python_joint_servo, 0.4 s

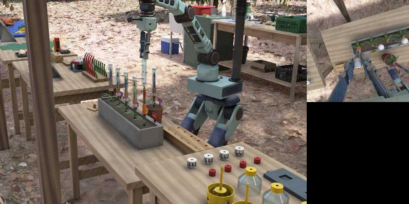R joints 0 37 20 42 -14 99 27, 620 77 1179, 7 -2 -100, -25 -97 0, 25. Torso joints 305. Camera 1863 1502 1550, -64 -70 -31, -74 67 1
arm.servo_j([0.002, 0.646, 0.347, 0.726, -0.243, 1.726, 0.480])
arm.gripper.move(0.025)
torso.move(0.305)

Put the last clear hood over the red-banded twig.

arm.servo_j([0.043, 0.591, 0.343, 1.009, -0.222, 1.501, 0.501])
arm.gripper.move(0.022)
